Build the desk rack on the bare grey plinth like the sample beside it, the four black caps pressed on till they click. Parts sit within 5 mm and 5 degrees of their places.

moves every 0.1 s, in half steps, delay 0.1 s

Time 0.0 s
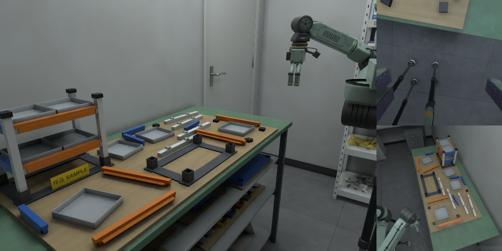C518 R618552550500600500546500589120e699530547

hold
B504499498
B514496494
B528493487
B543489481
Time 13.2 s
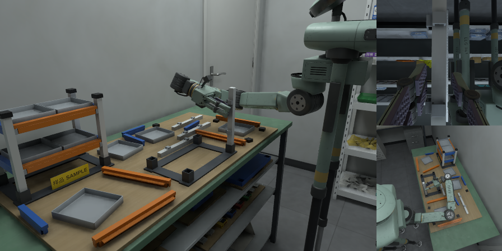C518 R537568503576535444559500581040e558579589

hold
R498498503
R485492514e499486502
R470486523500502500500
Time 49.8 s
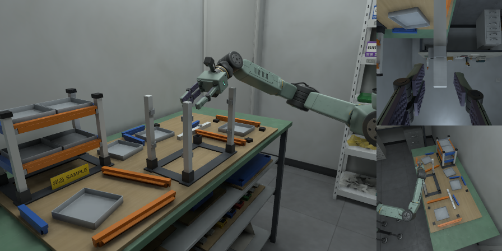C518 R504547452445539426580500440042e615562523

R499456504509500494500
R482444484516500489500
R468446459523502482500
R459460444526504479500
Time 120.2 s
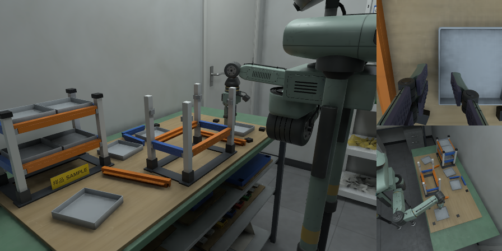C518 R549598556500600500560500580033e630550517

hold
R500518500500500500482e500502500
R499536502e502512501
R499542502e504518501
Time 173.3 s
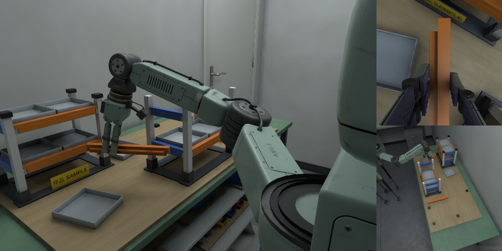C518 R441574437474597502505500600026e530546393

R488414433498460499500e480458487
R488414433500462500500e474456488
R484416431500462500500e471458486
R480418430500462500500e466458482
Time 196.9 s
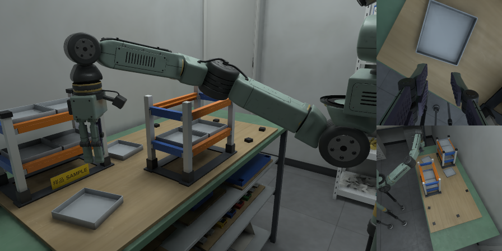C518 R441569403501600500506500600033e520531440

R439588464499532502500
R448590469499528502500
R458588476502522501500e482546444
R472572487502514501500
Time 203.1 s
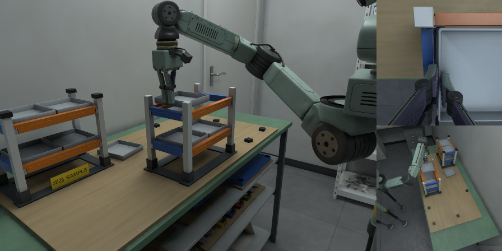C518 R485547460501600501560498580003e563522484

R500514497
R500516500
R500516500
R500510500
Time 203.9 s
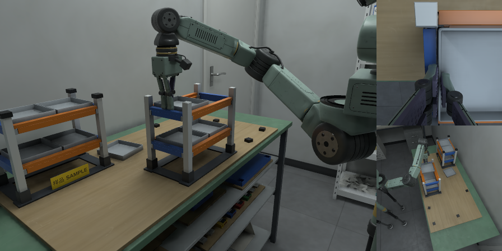C518 R485551459501600501560499580003e563524485

hold
R500504500
hold
hold
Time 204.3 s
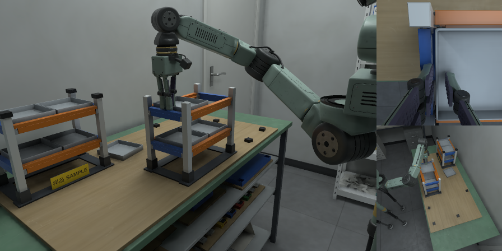C518 R485550459501600502560498580017e563524485

R500504500
R500490500e501490496
R498472499e498482489
R497452498e494474481
R495446494499498502500
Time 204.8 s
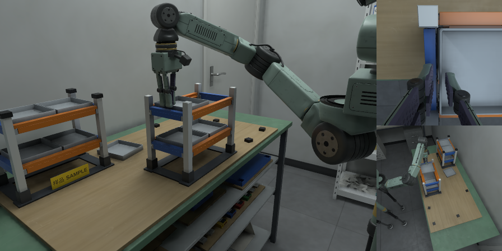C518 R484545459501600502560498580017e562521483

R485444486500498503500
R477450480502498504516
R474464478503496502500
R476480479503496502500e479484474
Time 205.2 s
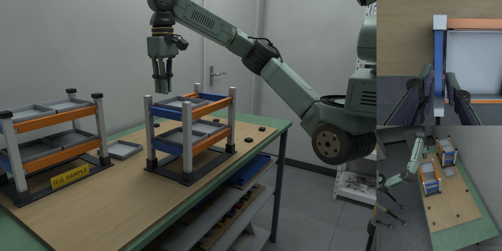C518 R481535456499600502559499581024e557517477

R484494488
hold
hold
R500500500
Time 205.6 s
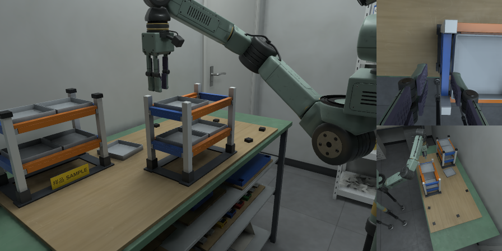C518 R479534454499600503558498582033e556515475

hold
B504497500
B511491500
B520483500
B528476500
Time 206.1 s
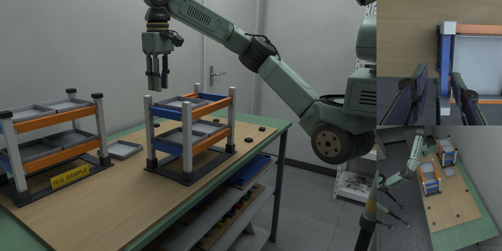C518 R478534457499600503558498582033e555515480

B535470500
B540466500
B545462500
B548459500
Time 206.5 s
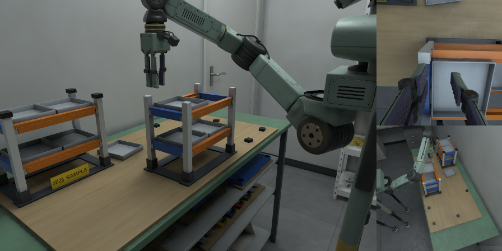C518 R473534476499600503558498582033e550515501

B550458500
B551457500
B548459499
B547460499
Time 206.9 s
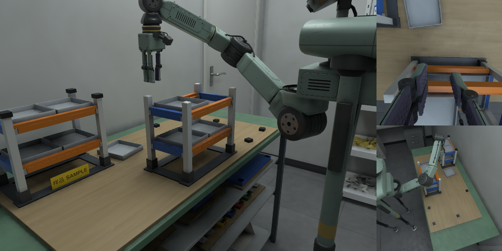C518 R468534499499600503558498582033e545515520

B542464500
B537469500
B530474500
B524480500
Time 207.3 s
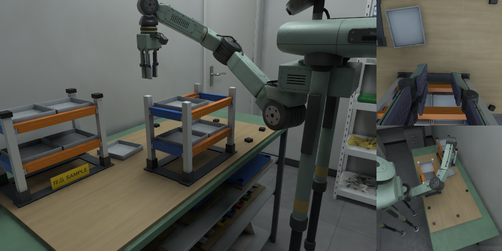C518 R462534523499600503558498581033e540515543

B516486500
B507494500
hold
hold
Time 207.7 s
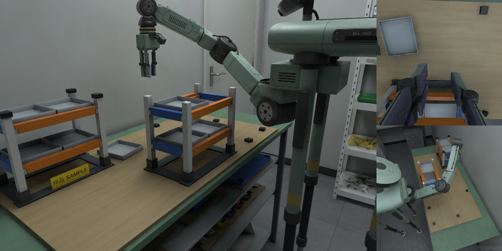C518 R460534532499600503558499581033e538515553

hold
hold
hold
hold
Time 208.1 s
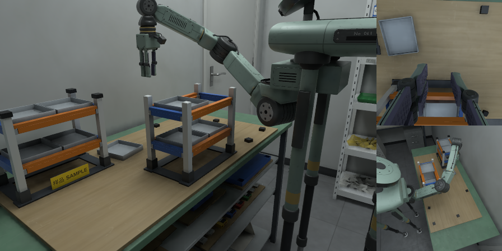C518 R460534531499600503558498581033e538515552

R484504488502498501500
R468512476500496503500
R455534466500494503500
R452558467502494501500
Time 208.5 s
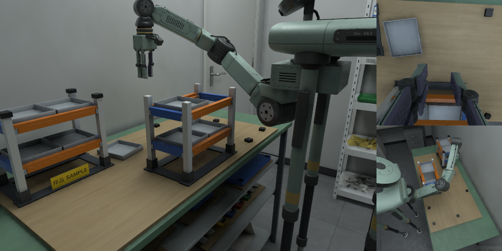C518 R456536528497600503557499582033e535516551

R453580470500492500500e468532499
R458592476498492499500e474538505
R463600482497494500500e476546512
R468600486497496500500e478550513
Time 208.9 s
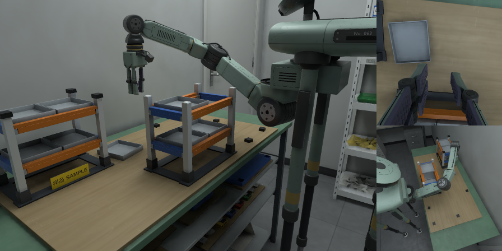C518 R447553523498600503552498585033e528522550

R468600489498496499500e477550510
R470604490497494498500e477550508
R472602494
R475602496498496499500
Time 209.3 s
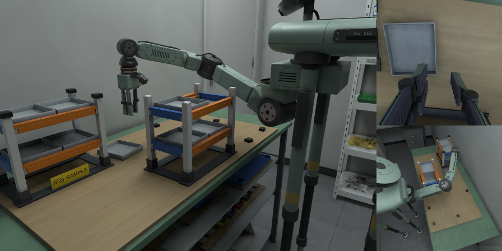C518 R440576520499600501549499587033e522535552

R477598498
R483588500498498499500e488544506
R490566500e495530506
R496548499e501518506
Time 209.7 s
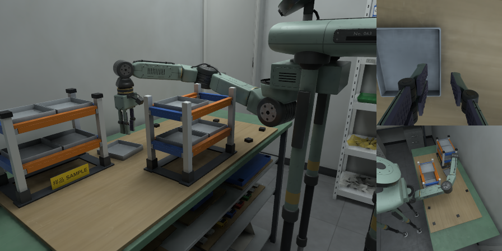C518 R436593520501600500548499588033e519543553

R498524499e502510504
hold
hold
hold
R502518504500500500483
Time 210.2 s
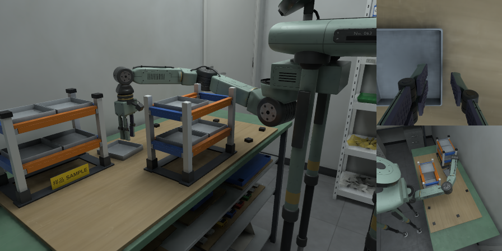C518 R436598520500600500548500588033e519546554

R504536505
R504542505
R502534501
R500520500
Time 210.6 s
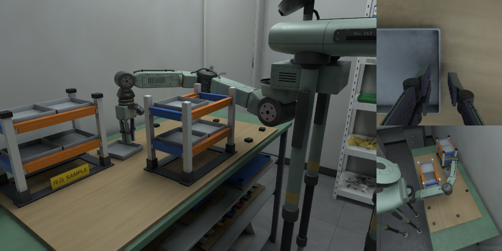C518 R436603521500600500548500588020e519549555

hold
hold
R500500500500498500484
hold
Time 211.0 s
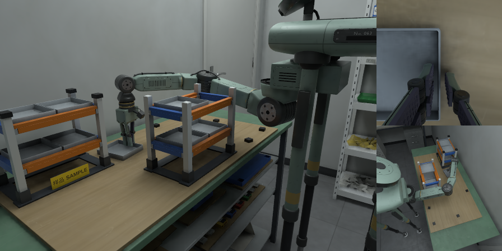C518 R436606521500600500547500588016e519550555

hold
hold
hold
hold
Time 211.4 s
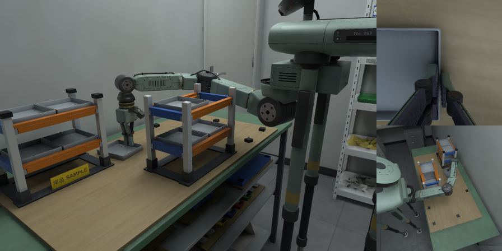C518 R436606521500600500547500588003e519551555

hold
hold
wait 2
R500476500
R503452500e504472495
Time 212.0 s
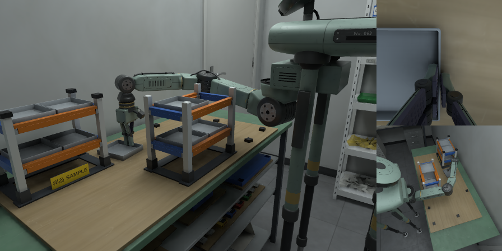C518 R436606521500600500547500588003e519551555

R513430500499502502500e510462500
R526422502e520460507
R545414504500504500500e532456514
R559408504498506499500e544450518
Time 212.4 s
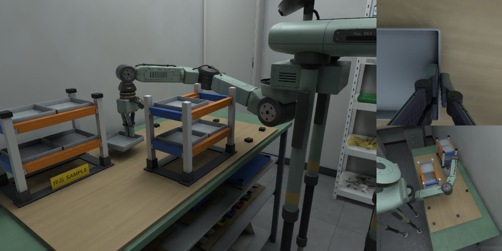C518 R440591521499600500548500588003e524542557

R568406503498506499500e550450520
R568406503498506499500e548452516
R565404504500506500500e547452510
R562402504500506500500e544452505
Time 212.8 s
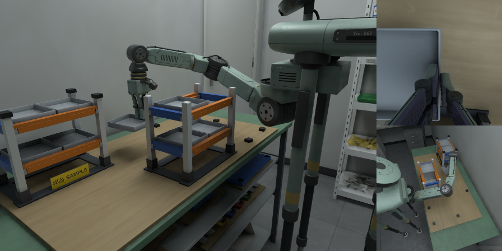C518 R454572521499600500552500586003e534531560

R560400503500504497500e544452501
R560402500500504497500
R564406498498504499500
R573410493498504499500
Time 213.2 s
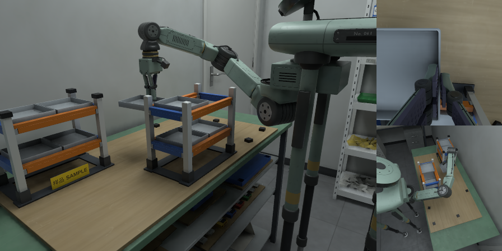C518 R465554522500600500554500584003e541524560

R586422485498504499500e556462502
R592440477500504500500e562466504
R603460470500504500500e569476512
R607480468498504499500e566488515
